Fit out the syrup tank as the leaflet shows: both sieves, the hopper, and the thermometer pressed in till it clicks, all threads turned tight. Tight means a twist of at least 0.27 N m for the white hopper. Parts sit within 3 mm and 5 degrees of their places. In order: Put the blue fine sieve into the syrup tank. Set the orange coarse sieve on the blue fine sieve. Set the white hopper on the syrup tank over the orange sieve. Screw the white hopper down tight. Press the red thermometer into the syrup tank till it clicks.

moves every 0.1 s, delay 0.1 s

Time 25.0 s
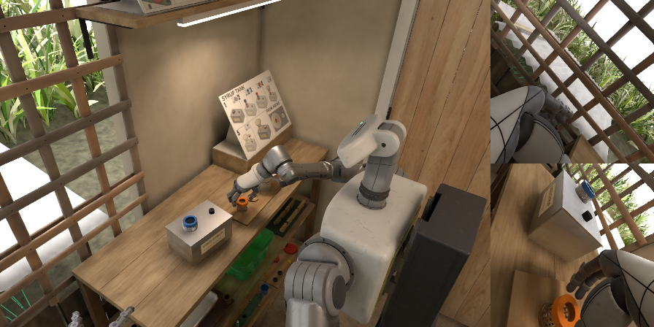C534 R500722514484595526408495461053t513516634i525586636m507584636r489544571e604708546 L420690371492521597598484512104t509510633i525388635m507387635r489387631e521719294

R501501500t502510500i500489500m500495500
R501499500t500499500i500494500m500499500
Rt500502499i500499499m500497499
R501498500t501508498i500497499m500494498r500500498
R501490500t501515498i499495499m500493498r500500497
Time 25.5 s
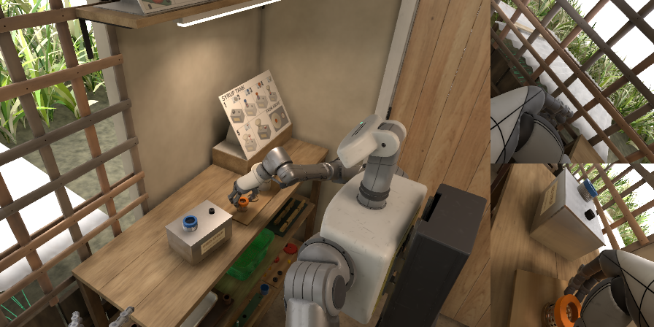C534 R500723514484595526408495461042t513520634i526578635m507579636r489544571e605709546 L419690371492521597598484512104t509510633i525388635m507387635r489387631e521719294

R500478499500499500500t501516497i499493499m500492498r500500497
R496467494499495500500t501515498r500500497
R490459488499492500500t501514498r500500497
R484458482500491500500t501514498r500500497
R479462476500490500500t501514497r500500497
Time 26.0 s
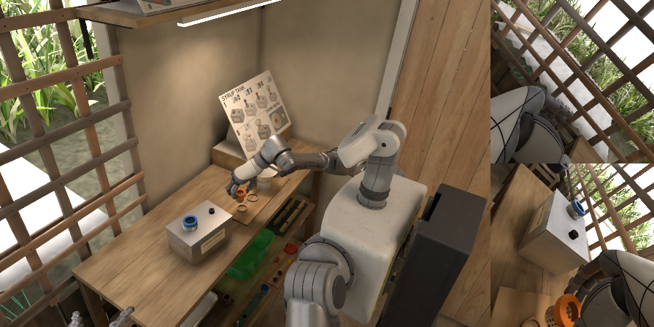C534 R497708510482595524412495454040t514521634i526577636m507578635r489544566e598700550 L420690371492521597598484512104t509510633i525388635m507387635r489387631e521719294

R475467472500490500500t501515497r500501497
R473470470500490500500t501515497r500501497
R472474469499490500500t501514497
R472476468499491500500t501514498r500501498e454486487
R471479466500491501500t501514498
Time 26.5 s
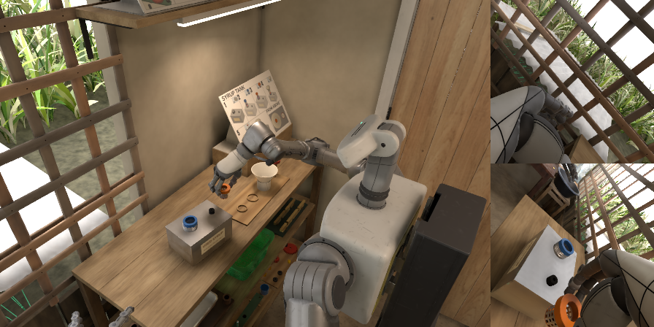C534 R482692494479596520422496438040t514521634i526577636m507578636r489545562e573688549 L419690371492521597598484512104t509510633i525388635m507387635r489387631e521719294

R470482465500490501500t501514498r500501499
R469485465499490501500t501515497
R469487465499490501500t501515497
R469491465500490501500t501515497
R470495467500491501500t501514497
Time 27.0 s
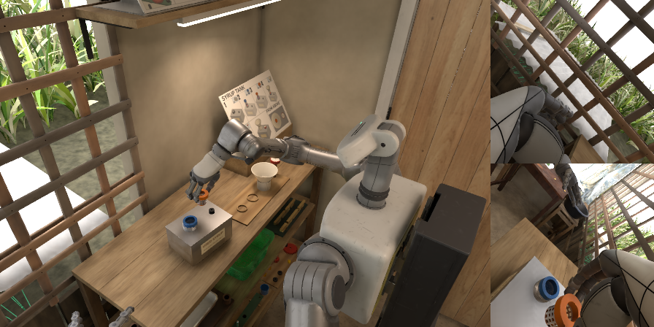C534 R465684475476596516434496425040t514521634i526577636m507578636r489546560e550680539 L419690371492521597598484512104t509510633i525388635m507387635r489387631e521719294

R476499474499493501500t501514497
R484501483499496501500t501514497
R493501492500498502500t501514497
Rt501514498
Rt501514498
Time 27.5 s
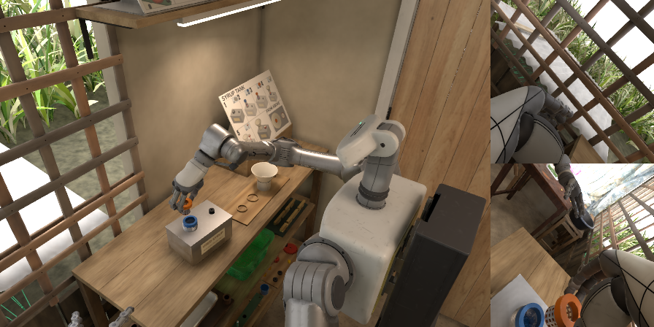C534 R455684464474595514442495419040t514521634i526577636m507578636r489546560e539677530 L419690371492521597598484512104t509510633i525388635m507387635r489387631e521719294

Rt501514498
R502500500499500500500t501515497
R506504499499500498500t501515497
R510508498499500497500t501514497
R509511498499500498500t501514497
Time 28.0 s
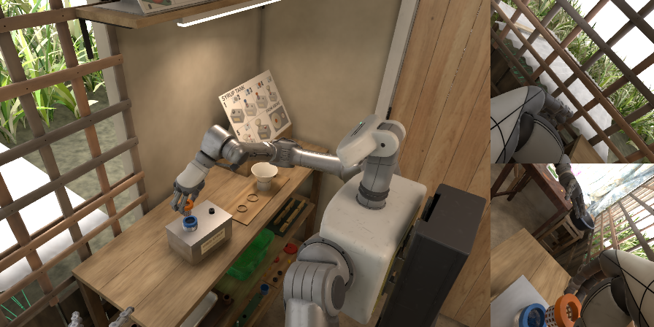C534 R456686464475596513442495419040t514521634i526577636m507578636r489546560e539678530 L419690371492521597598484512104t509510633i525388635m507387635r489387631e521719294

R506511499t501514497
R503510500t501514498
R501508500t501514498
R501506500t501514498
R501505500t501515497
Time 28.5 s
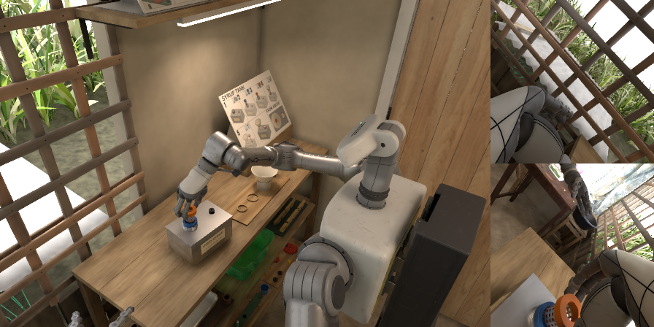C534 R458691464476596512441496419040t514521634i526577636m507578636r489546560e541682531 L419690371492521597598484512104t509510633i525388635m507387635r489387631e521719294

R502505500t501515497
R502504500t501514497
Rt501514497
Rt501514497
R501499500t501514497
Rt501514498
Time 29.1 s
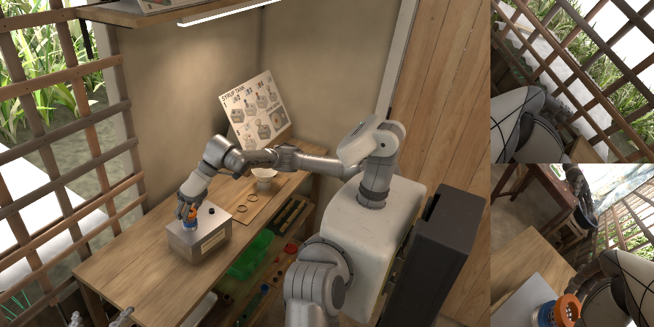C534 R458693464476596512441496419040t514521634i526577636m507578636r489546560e542684531 L419690371492521597598484512104t509510633i525388635m507387635r489387631e521719294

R501500500t501514498
R502505501t501514498
R502510501t501514497
R502512501t501514497
R501512500t501511498i499495499m500495499
R501508500t500504500i500498500m500498500
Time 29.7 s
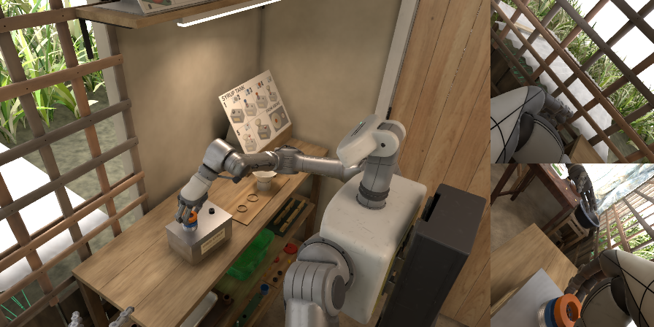C534 R458698464476596512441496419040t514521634i526577636m507578636r489546560e543686531 L419690371492521597598484512104t509510633i525388635m507387635r489387631e521719294

Rt500499500i500501500m500501500
hold
Rt500499500i500501500m500501500
Ri500501500m500501500
Rt500497500i500503500m500503500
Rt499494500i500508500m500507500r500499503
Rt499492500i500510500m500509500r500499506
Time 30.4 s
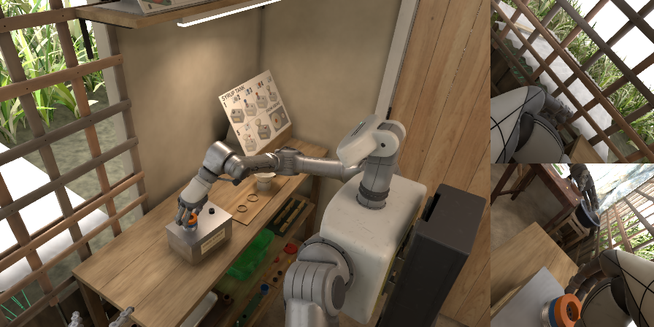C534 R458700464476596512441496419047t513518634i526581636m507582636r489546561e543688531 L419690371492521597598484512104t509510633i525388635m507387635r489387631e521719294

Rt499495500r500499506
Rt500498500r500499506
Rr500499505
hold
hold
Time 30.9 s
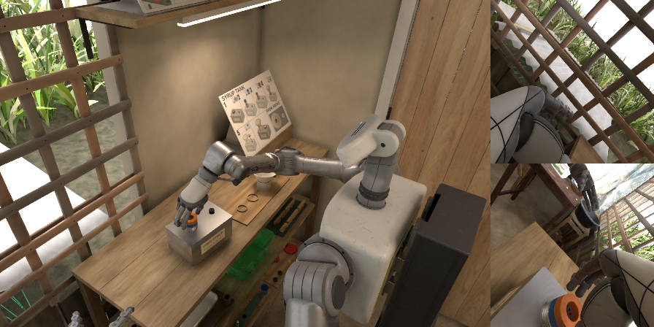C534 R458700464476596512441496419062t512512634i526590636m507590636r489544570e543688531 L419690371492521597598484512104t509510633i525388635m507387635r489387631e521719294

R502489501500501500500
R504479504500502500500
R513475516499507499500e506491510
R524478530497512498500e518496518
R531484540496514498500e529500524
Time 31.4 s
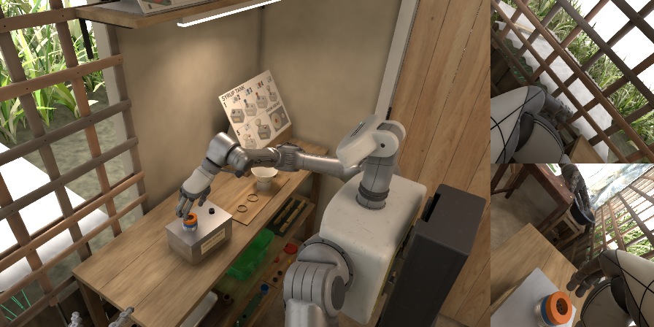C534 R461692468478597512436495424062t512512634i526590636m507590636r489544571e544684533 L419690371492521597598484512104t509510633i525388635m507387635r489387631e521719294

R533491544497514498500t500499500i500501500m500501500e535502525
R534497545497514497500t499495500i500505500m500505500e538504523
R534500544497514497500t499492500i500508500m500508500
R533502544497514497500t498490500i500510500m500510500
R533504544497515497500t498490500i500510500m500510500
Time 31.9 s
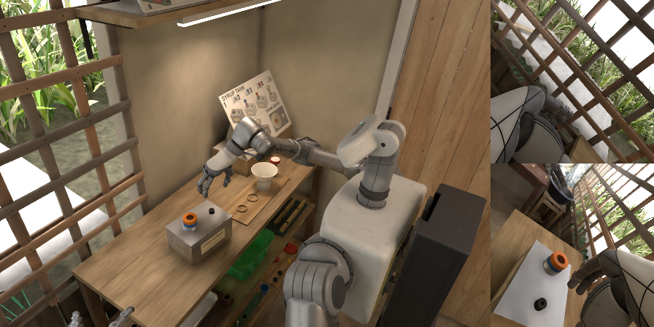C534 R478689492484598511418493443074t511506634i526596636m507596636r489544571e563686545 L420690371492521597598484512104t509510633i525388635m507387635r489387631e521719294

R534505545497515497500t498490500i500510500m500511500
R534506545497514497500t498490499i500510499m500511499
R534507544496514497500t499493499
R533508544497514497500i500504499
R533509544497514497500e546504505
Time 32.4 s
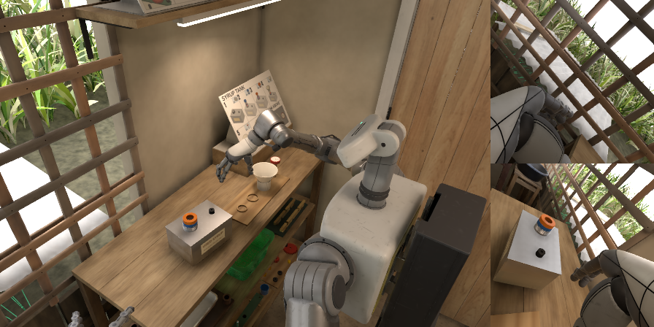C534 R496692515491599507406494468104t509490633i526611635m507612635r489544571e589688554 L420690371492521597598484512104t509510633i525388635m507387635r489387631e521719294

R533510543497514497500
R533512543497515497500
R532513543497515497500
R532514542497514498500
R531514540498513498500
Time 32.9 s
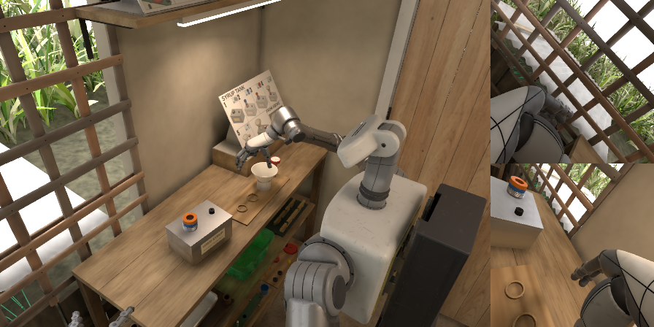C534 R513698539497600502400497494104t509490633i526613635m507612635r489544571e614689555 L420689371492521597598484512104t509510633i525388635m507387635r489387631e521719294

R525513532498511498500
R518510523499508498500
R509506512500504499500
R503502503500502499500e500503499
R501499500e497502500
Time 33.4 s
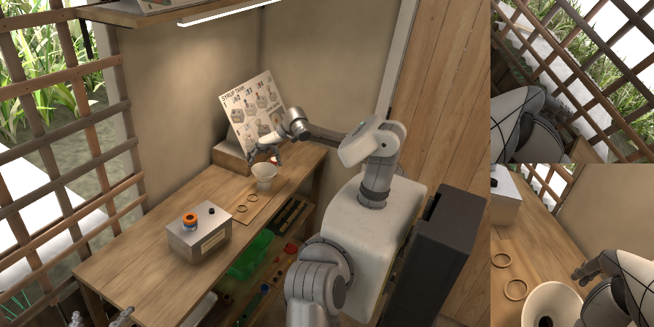C534 R523704551499600499400499509104t509490633i526613635m507612635r489544571e629688553 L420689371492521597598484512104t509510633i525388635m507387635r489387631e521719294

Re498501500
hold
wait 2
Rt500497499i500504499m500502500r500500501
Rt499488495i499515493m500510495r499502513
Rt498479489i499522485m499516490r497524542
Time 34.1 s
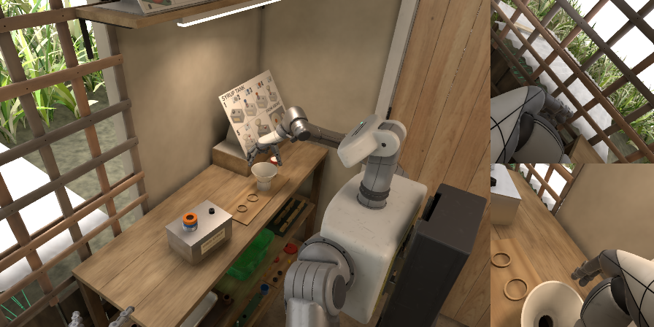C534 R523704552500600499400500510104t509488632i526616634m507614635r489544572e629689552 L420690371492521597598484512104t509510633i525388635m507387635r489387631e521719294

Rt498477486i499525480m499522484r497570546
Rt498483488i499514486m500520483r497593519
Ri500507491r502570494
Rt499491492m500506494r503530488
Rt500497496r502510494
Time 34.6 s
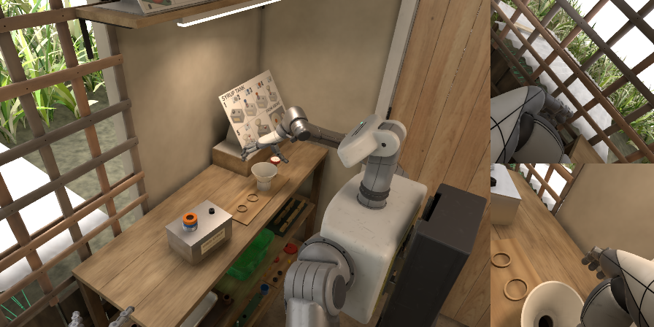C534 R523704552500600499400500510104t506463618i525641613m507641614r487638612e629689552 L420690371492521597598484512104t509510633i525388635m507387635r489387631e521719294

Rt500498497r501504497
Rt500501500r500501500
R500504496t501509509i500497504m500496504r500496504
R499511491501499500500t501511510i500493507m500493507r500492508
R499516491t501510507i500490509m500490509r500490509
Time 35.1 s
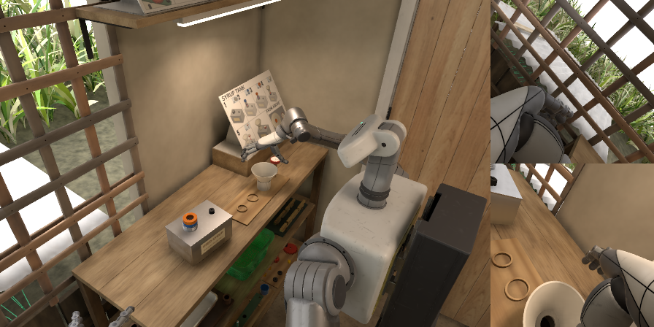C534 R523705550500600500400500510104t506466621i525640614m507640615r488640611e629689552 L420690371492521597598484512104t509510633i525388635m507387635r489387631e521719294

R500517494t501507503i500489509m500489509r500489509
R501517498t501508503i500489509m500489509r500489508
R501516499t501509503i500489508m500489508r500489508
R501512499i500489507m500489507r500489507
Ri500489507m500489506r500489507
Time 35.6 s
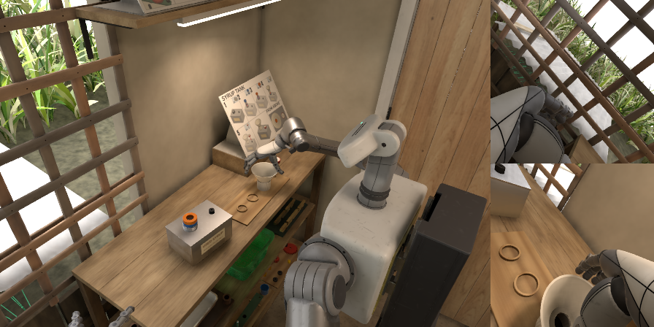C534 R522714548500600500400500509104t508480628i525623628m506623629r489623626e629695550 L420690371492521597598484512104t509510633i525388635m507387635r489387631e521719294

Rt499494498i500490506m500489505r500490504
R501499500t498486493i500490504m500489503r500490502
Ri500489502m500490501r500489501
Ri500502499m500490500r500489500
Rt500499499i500501500m501500500r500496500
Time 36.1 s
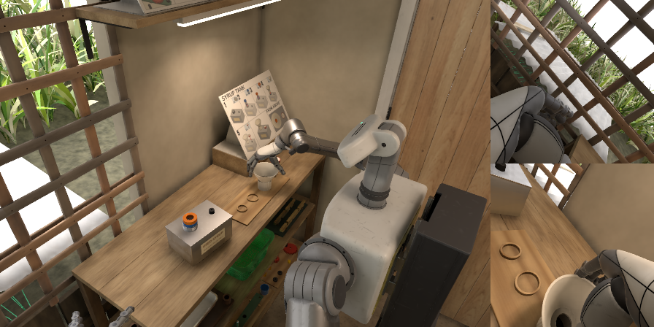C534 R522715548500600500400500509104t506470624i525606636m506605635r489605631e630696549 L420690371492521597598484512104t509510633i525388635m507387635r489387631e521719294

Rt500511505i500495501m500500501r500499500
Rt500502502i500497501m500499500r500499500
Rt500502501i500497500m500496500r500496500
Rt500503500i500502499m500496499
Rt501508503m500496500
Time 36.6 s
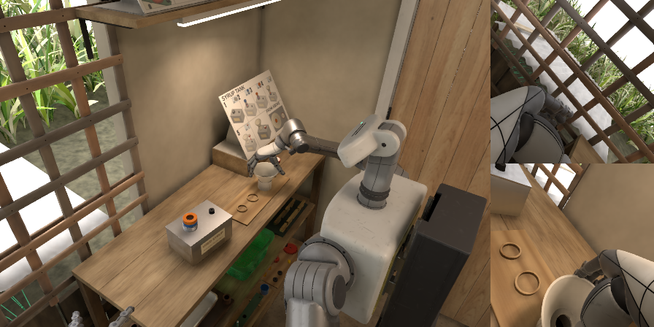C534 R522715548500600500400500509104t507473625i525605636m507602635r489599631e630696549 L420690371492521597598484512104t509510633i525388635m507387635r489387631e521719294

Rt501508503i500502500m500497500
Rt499504503i500495501r500498500
Rt499499500i500494501r500498500
Rt498499500i500494501
R501497500t498502501m500498500r500497500
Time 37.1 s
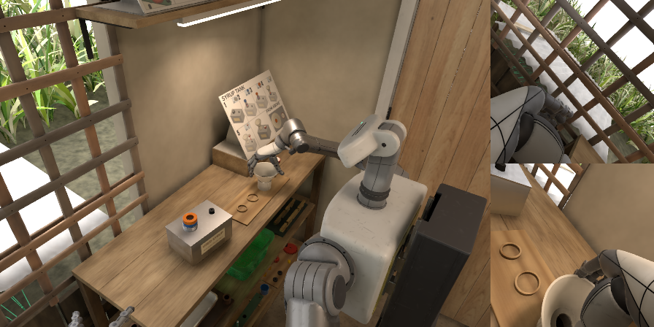C534 R522715548500600500400500509104t507476627i525604636m507598635r489599631e630695550 L420690371492521597598484512104t509510633i525388635m507387635r489387631e521719294

R501488499500499500500t499505503
R498477495500495500500t499507503i500498500m500498500
R489471482500486500500t499510503i499488499m500496499
R480469470500478500500t500516503m500496500
R475471463500474500500t500515502i500491500
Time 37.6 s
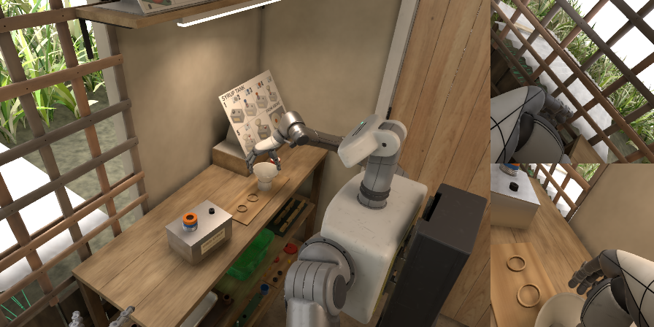C534 R519705543500600501400500495092t508486631i524593636m507594635r489596631e626691552 L420689371492521597598484512104t509510633i525388635m507387635r489387631e521719294

R473473460499472501500t500498500i501506500m500504501r500502500e453490508
R473474459499472500500t499497501m500505500e448493505
R473475459499472500500t500501501
R472477458500472501500t501509502
R472479458500473501500t502511501i500501500
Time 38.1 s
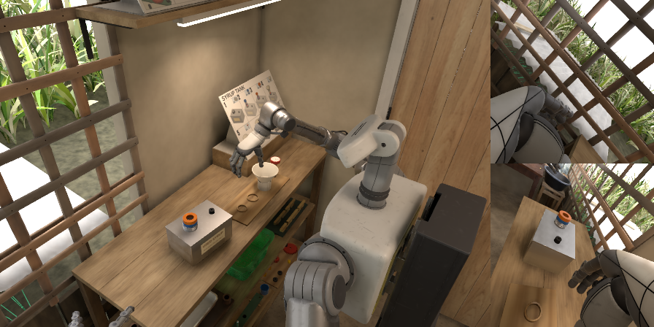C534 R504692522500600501416501446087t509493634i525597636m507598635r489598631e600685556 L420690371492521597598484512104t509510633i525388635m507387635r489387631e521719294

R472479458499473500500i500499500m500499500
R472480458499473500500t500512501i499492500m500496500
R472482457499473500500t500498499i500501500m499500500
R472483457499473501500t500499499i500503500m500501500
R472483458500473501500t499499500i500502500m500501500
